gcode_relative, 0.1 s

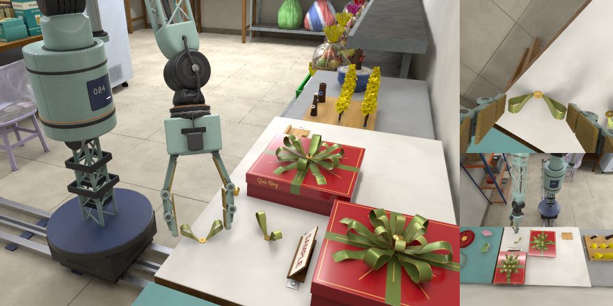R 811 -505 50, 23 -35 -91, 83 55 0, 107. Base. Camera 1130 -1101 600, -33 81 -48, 93 38 -1

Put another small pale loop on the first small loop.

G4 P0
